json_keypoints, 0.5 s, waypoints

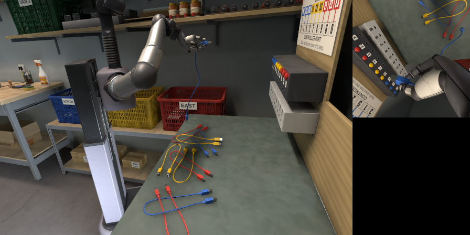R 467 -202 471, 99 -15 4, 5 6 -100, 3, tips 14 27 104, 14 48 105, 6 38 53, -8 36 47. Base. Camera 223 -1094 521, 10 92 -39, 99 -14 -7
{"arm": {"points": [348.1, -184.2, 466.4, 466.2, -202.3, 482.6, 467.3, -201.0, 459.6], "thumb": [14.4, 27.4, 103.8], "index": [13.9, 48.3, 105.1], "middle": [5.5, 37.9, 52.6], "ring": [-8.4, 36.2, 46.6]}, "base": [0.0, 0.0, 0.000]}

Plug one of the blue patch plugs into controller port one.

{"arm": {"points": [348.0, -184.2, 466.5, 466.2, -202.2, 481.2, 467.2, -201.0, 461.3], "thumb": [14.7, 36.9, 101.2], "index": [15.5, 37.1, 101.0], "middle": [5.5, 38.0, 52.6], "ring": [-8.4, 36.2, 46.5]}, "base": [9.0, 8.5, 0.156]}
